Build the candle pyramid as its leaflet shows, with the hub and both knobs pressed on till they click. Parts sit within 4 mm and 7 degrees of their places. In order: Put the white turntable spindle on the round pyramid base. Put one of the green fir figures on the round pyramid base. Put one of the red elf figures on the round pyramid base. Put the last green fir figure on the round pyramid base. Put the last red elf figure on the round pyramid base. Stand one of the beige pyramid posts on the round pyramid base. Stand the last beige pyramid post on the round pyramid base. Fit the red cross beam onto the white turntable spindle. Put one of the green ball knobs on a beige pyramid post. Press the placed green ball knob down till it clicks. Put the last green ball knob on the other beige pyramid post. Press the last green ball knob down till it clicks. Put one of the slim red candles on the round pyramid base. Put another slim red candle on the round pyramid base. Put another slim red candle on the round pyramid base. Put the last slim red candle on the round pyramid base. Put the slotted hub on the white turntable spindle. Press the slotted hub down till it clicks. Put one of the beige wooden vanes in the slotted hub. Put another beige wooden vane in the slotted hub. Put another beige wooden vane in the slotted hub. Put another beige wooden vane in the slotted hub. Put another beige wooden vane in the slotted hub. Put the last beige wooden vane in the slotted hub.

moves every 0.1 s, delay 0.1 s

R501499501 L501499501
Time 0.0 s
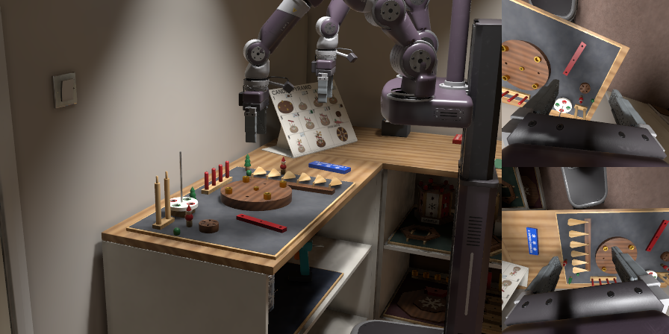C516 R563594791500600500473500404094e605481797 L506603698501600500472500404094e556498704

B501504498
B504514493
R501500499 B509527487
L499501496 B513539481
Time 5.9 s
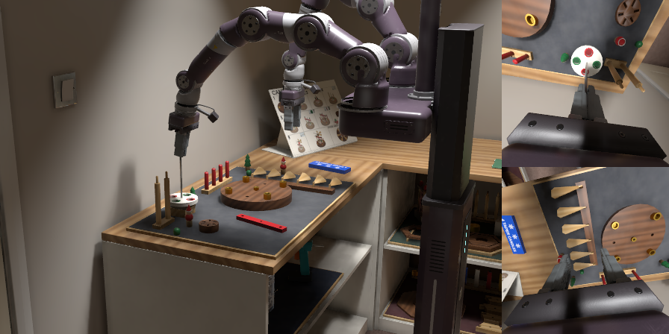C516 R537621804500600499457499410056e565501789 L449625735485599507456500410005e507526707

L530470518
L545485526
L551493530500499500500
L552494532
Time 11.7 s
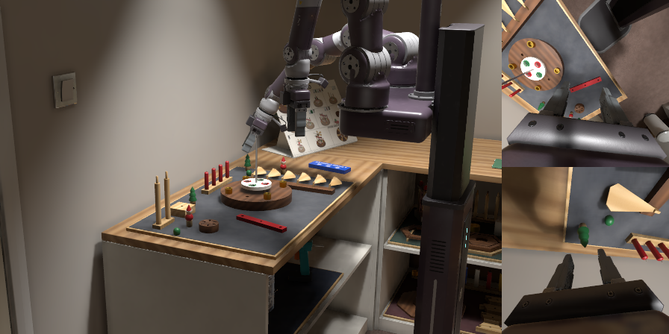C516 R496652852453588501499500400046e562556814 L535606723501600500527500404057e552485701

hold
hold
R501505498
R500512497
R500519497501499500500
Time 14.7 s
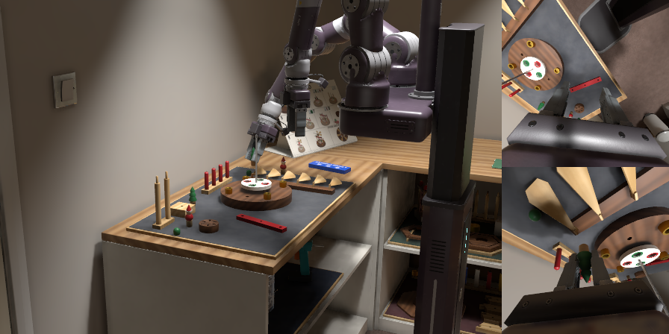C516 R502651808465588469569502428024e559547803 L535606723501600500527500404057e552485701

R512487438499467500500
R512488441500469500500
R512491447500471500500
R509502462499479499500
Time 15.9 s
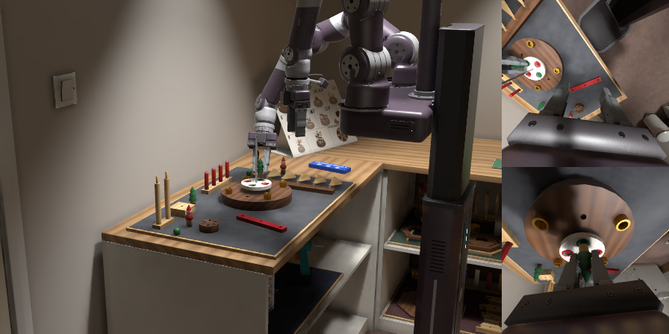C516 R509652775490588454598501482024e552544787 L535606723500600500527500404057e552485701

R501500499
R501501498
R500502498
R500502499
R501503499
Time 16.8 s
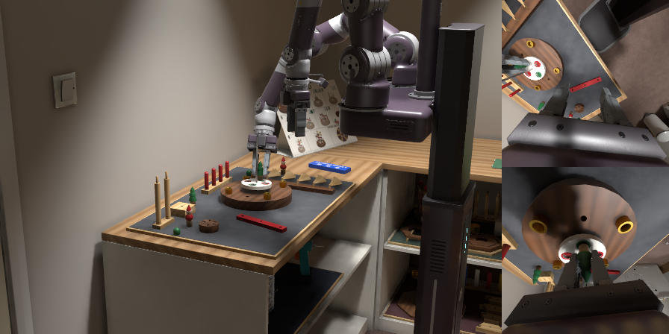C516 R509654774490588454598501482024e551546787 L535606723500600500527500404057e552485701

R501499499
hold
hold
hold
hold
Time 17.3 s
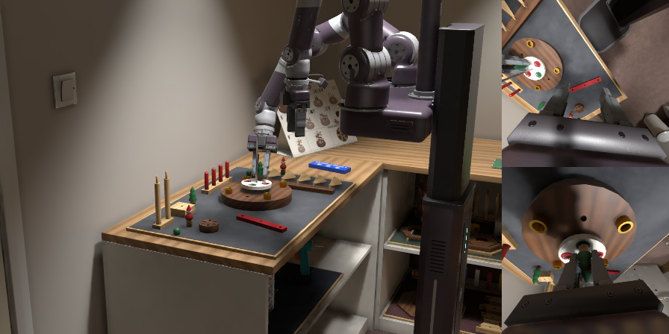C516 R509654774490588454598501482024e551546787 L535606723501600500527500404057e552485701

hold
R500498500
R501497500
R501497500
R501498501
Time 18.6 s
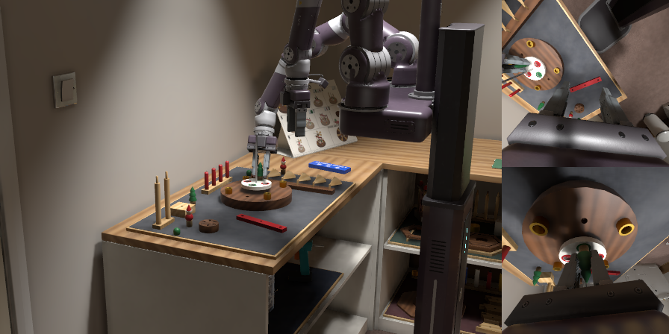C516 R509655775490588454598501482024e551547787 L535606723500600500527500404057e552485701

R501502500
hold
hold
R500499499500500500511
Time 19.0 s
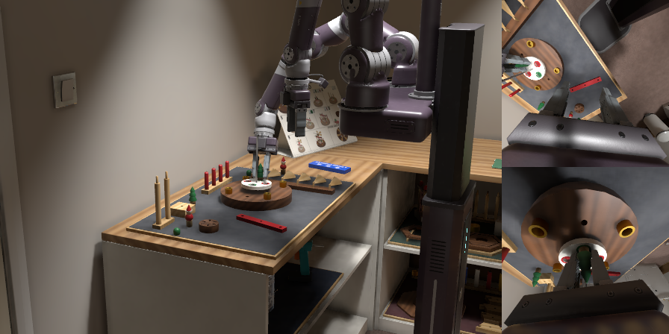C516 R509656775490588454598501482024e551548787 L535606723500600500527500404057e552485701

hold
hold
R501499500
hold
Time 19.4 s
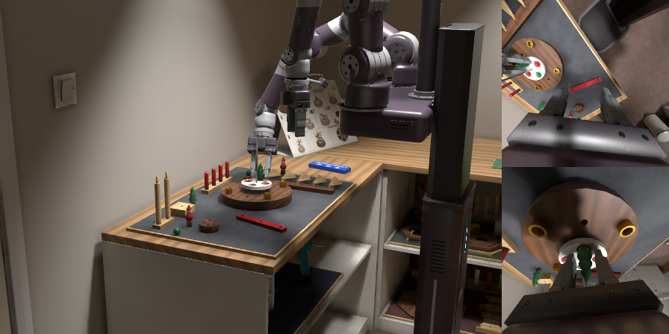C516 R509656775490588454598501482035e551548787 L535606723500600500527500404057e552485701

R501493500
R501485499
R501472499
R501460500
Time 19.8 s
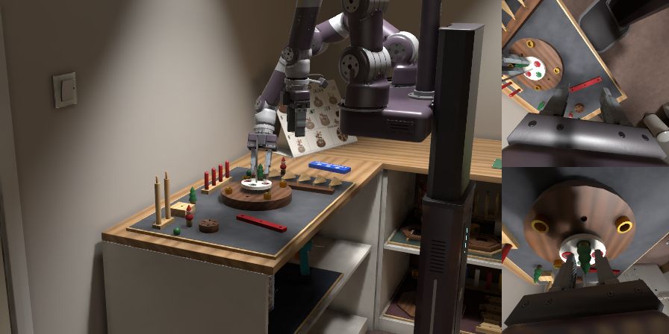C516 R509652775490588454598501482035e552545787 L535606723501600500527500404057e552485701

R505462514504505499500
R511475533509512497503
R516490548513518495500
R519501557515521493500
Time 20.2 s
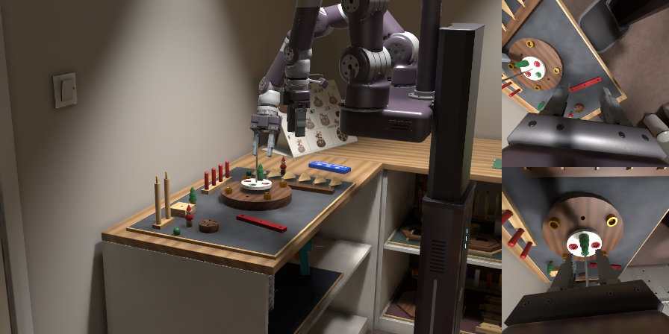C516 R512639784487592463595501470038e556531788 L535606723501600500527500404057e552485701

R520507559515522492500
R520508560515522491503
R522508559515522489500
R523507559515523488500
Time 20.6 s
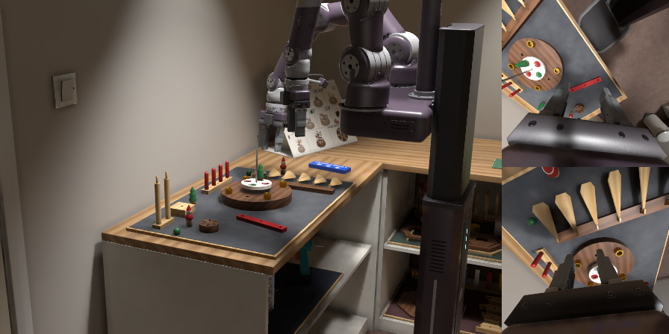C516 R520641810491599487581500441041e559528795 L535606723500600500527500404057e552485701

R523506558514523488500
R522506556512522487500
R519510547510518488500
R515516535508514491503
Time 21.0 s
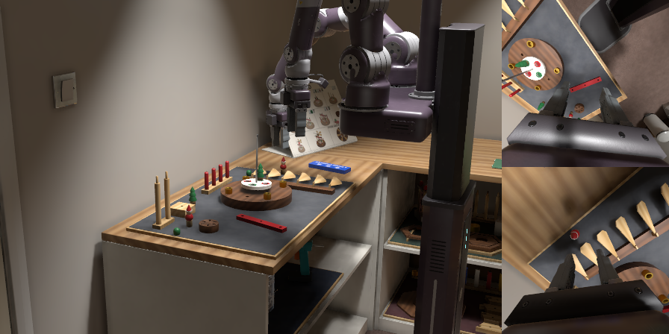C516 R529645834508600504558499418041e560532803 L535606723500600500527500404057e552485701

R509517519505508495500
R504516507
R502510501501501499500
hold
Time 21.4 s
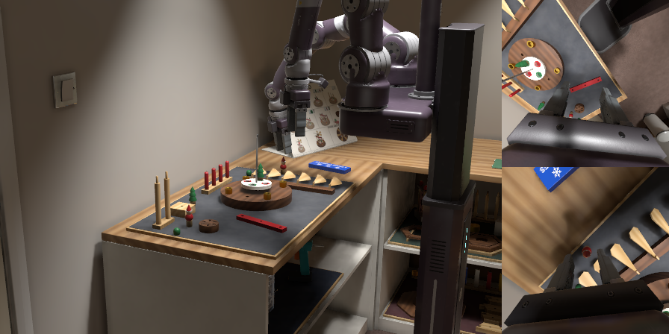C516 R532652841515599508549500413044e559542807 L535606723500600500527500404057e552485701

hold
hold
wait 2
R500505499
R500513498
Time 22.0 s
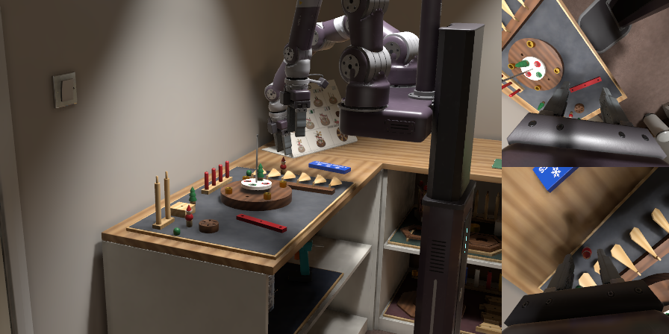C516 R532652841515598508549500413044e559543807 L535606723500600500527500404057e552485701

R501520498500499500500
R501524499
R501523499
R501521499501500501500
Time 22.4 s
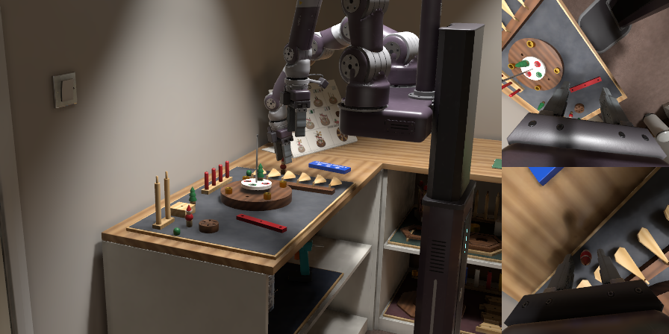C516 R532662841516598508550499413044e558551808 L535606723500600500527500404057e552485701

R500516499
R500510499
hold
R501500499
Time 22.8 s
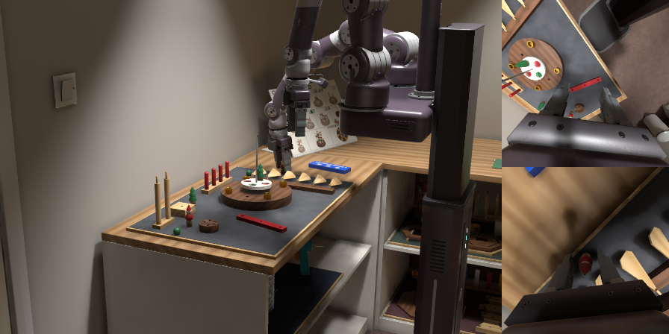C516 R532668841515598509550500413044e558558807 L535606723500600500527500404057e552485701

hold
R501499499500500500460
R501499499500500500460
R500499499500500500472
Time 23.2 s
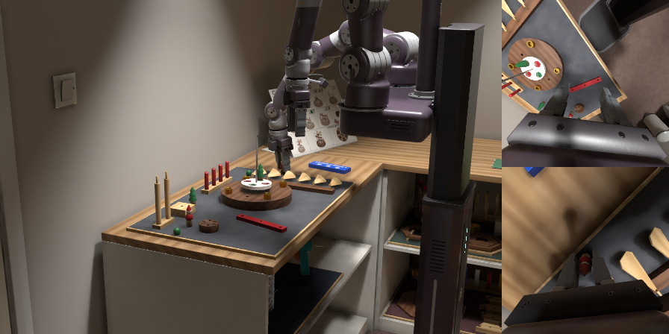C516 R532668841515598509550500413023e558558807 L535606723500600500527500404057e552485701

hold
hold
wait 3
R501490499
R499480497500502500500
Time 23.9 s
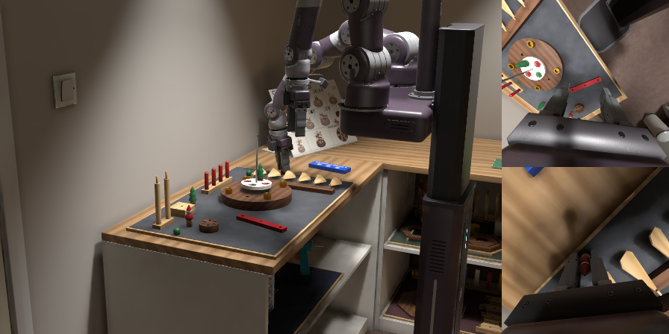C516 R532668841515598509550500413023e558559807 L535606723500600500527500404057e552485701

R491471485500509500500
R482467471500518499500
R474470458500525499500
R469476451499530500500
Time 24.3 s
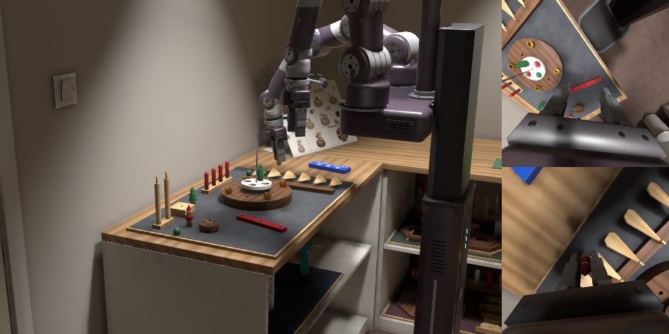C516 R527656833516598507533501406023e556548804 L535606723500600500527500404057e552485701

R466479447499532500500
R466480447499533500500
R468482446499534500500
R471485444499535501500
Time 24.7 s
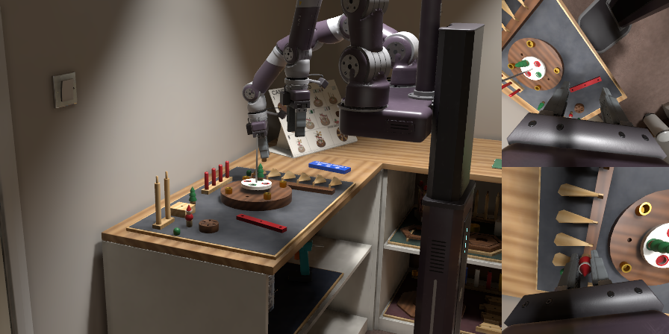C516 R513648811518598499486501401023e549543793 L535606723500600500527500404057e552485701

R476490441499535501500
R481494440499535501500
R485498442499535500500
R488503446499532500500
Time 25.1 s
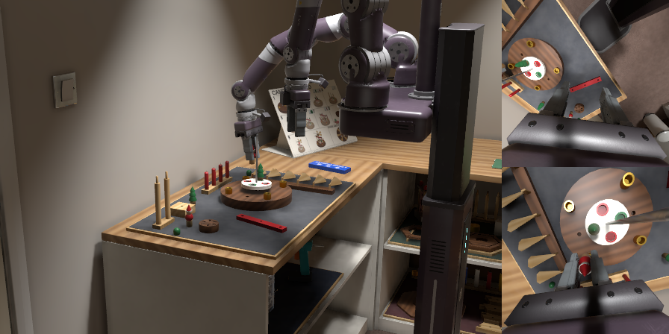C516 R503644786514599490439501421023e544540781 L535606723500600500527500404057e552485701

R492512462499523501500
R497520479499513501500
R499519491499506500500
R500511497
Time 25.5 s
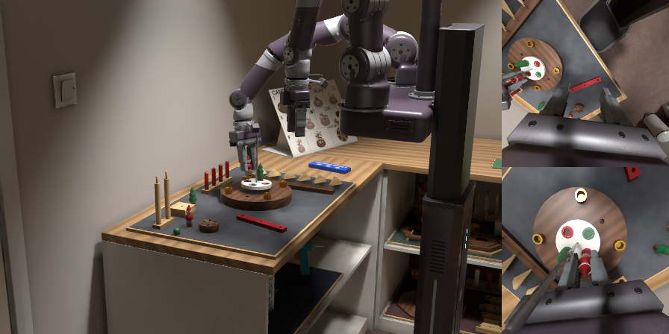C516 R500650772511598486419501442023e542543773 L535606723500600500527500404057e552485701

R501505499
hold
R501500500
hold
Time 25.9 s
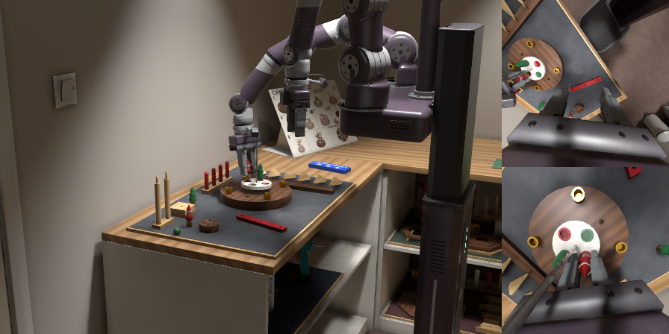C516 R500652772511598485418500443023e542546773 L535606723500600500527500404057e552485701

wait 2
R500500500
R500501501
R500502501
R501503500
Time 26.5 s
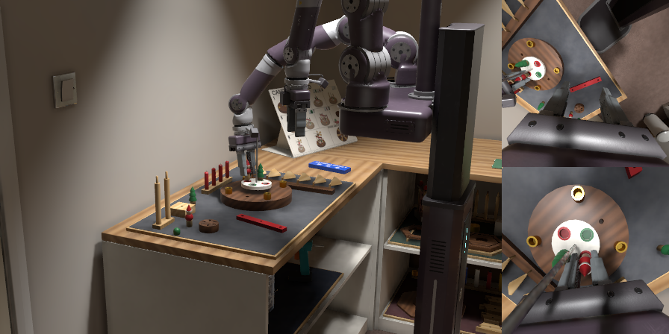C516 R499653772511598485418500443023e541547773 L535606723501600500527500404057e552485701

R501503500
R501502500
R501502500
R501502500
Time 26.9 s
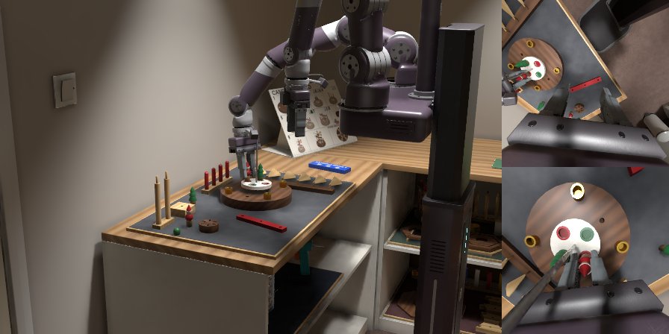C516 R499654772511598485418500443023e541548773 L535606723500600500527500404057e552485701

R501503500
R501503500
R501502499
hold
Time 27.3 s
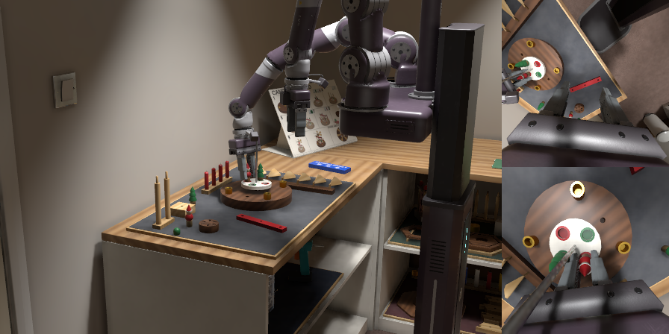C516 R499656772511598485418500443023e541550773 L535606723500600500527500404057e552485701

hold
R501499500
hold
hold
R500499500500500501510
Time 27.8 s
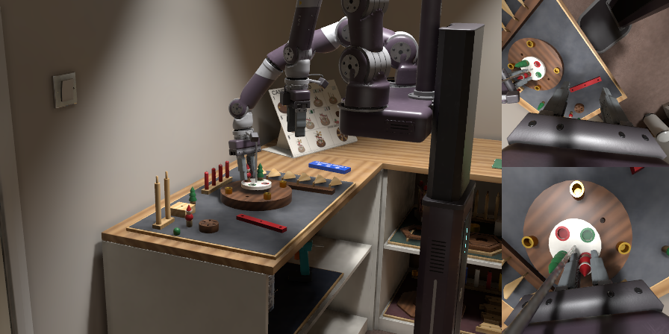C516 R499656772511598485418500443023e541550773 L535606723501600500527500404057e552485701

R501499500500500501506
hold
hold
R501498499
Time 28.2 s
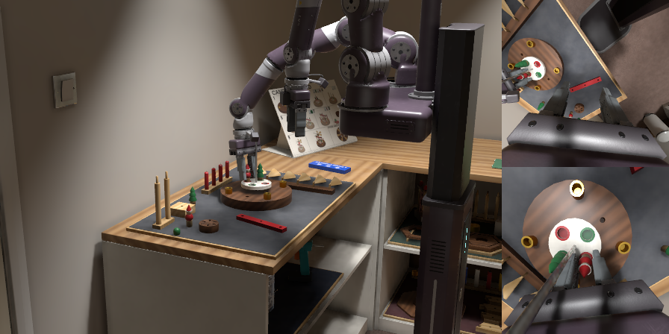C516 R499656772510598485418500442029e541550773 L535606723501600500527500404057e552485701

R501491499
R501480500 L500500500
R501464500 L494501502500496500500
R502451502501499500506 L486503505500491499497
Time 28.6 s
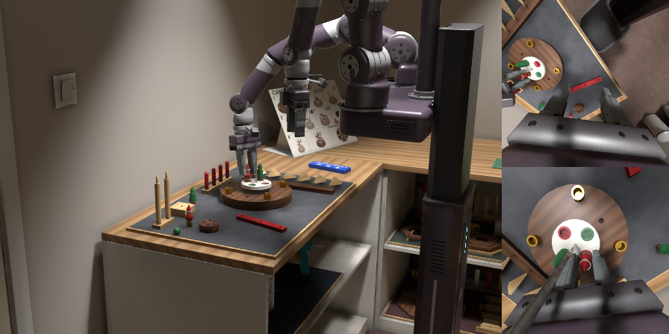C516 R499650772510598485418499443029e542546773 L534607723501600500528500404057e552485701

R508447513502493501500 L474508510501484498500
R515448526504487502507 L462513515502478498500
R521453535505483503500 L453515519502474498500
R525457539505480504507 L450516520502472498500
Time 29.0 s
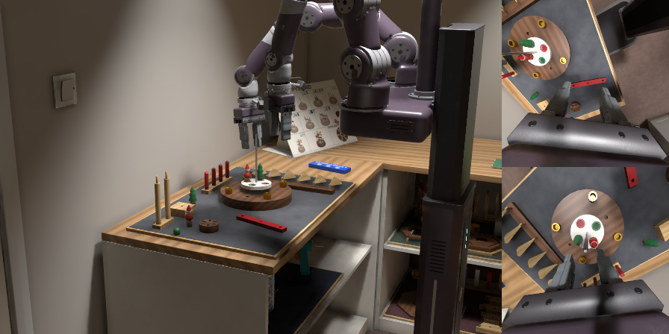C516 R503629780508599491426499433042e547526774 L521611728504600502552500415054e543490705

R531459539504480504500 L448517520502470499500
R536462536504483504504 L448517520502470499496
R543466531503487503500 L448517520503470499500
R547471525502491501503 L448517520504471500496
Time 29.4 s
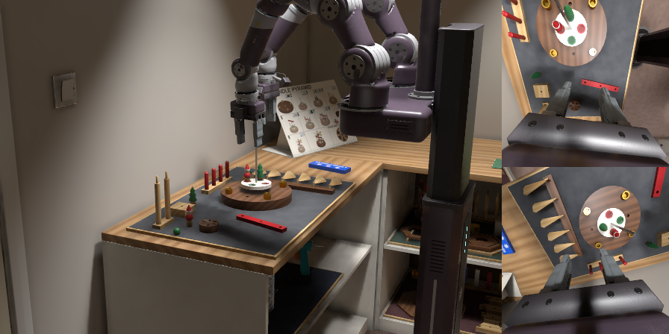C516 R517612796501600498447499415053e560507780 L499619737506600506584498445050e528502710

R545477519502494500500 L447517520504471500500
R539482514501496500500 L447516520503471500500
R528487510500497500500 L447516520503471501500
R519491507 L449516519504471501500
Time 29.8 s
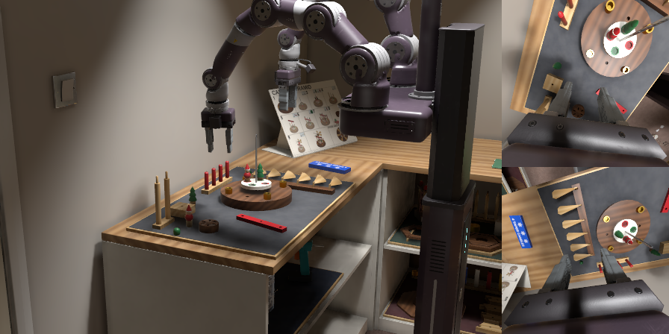C516 R534603804499600500454499411056e575495781 L476627746504599512599498485049e516517712

R510496503501499499500 L455514517504475501500
L463511513503480502497
L476509509502486502500
L487508505501492502500
